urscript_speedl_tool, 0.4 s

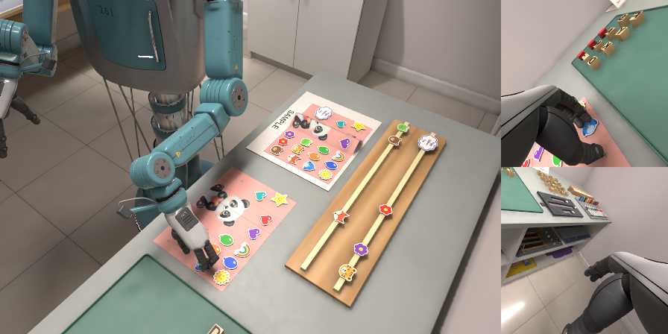R -541 609 666, 0 100 0, -32 0 -95, 96, tips 15 -12 123, 21 106 124, 4 106 125. L -123 759 436, 0 100 0, -77 0 64, 39, tips 15 -19 125, 21 -73 126, 4 -74 125. Base. Camera 781, 0 73 68, 100 0 0

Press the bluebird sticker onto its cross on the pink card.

speedl(in_tool([0.000, 0.000, 0.000, 0.00, 0.00, 0.00]), a=5) # right
rq_move(0) # right
set_thumb([0.000, 0.000, 0.000]) # right
set_index([0.000, 0.000, 0.000]) # right
set_middle([0.000, 0.000, 0.000]) # right
speedl(in_tool([-0.001, 0.000, 0.015, 0.00, 0.00, 0.00]), a=5) # left
rq_move(152) # left
set_thumb([0.000, -0.003, 0.000]) # left
set_index([-0.001, -0.003, -0.001]) # left
set_middle([0.000, 0.000, 0.000]) # left
set_base([0.000, 0.000, 0.000])
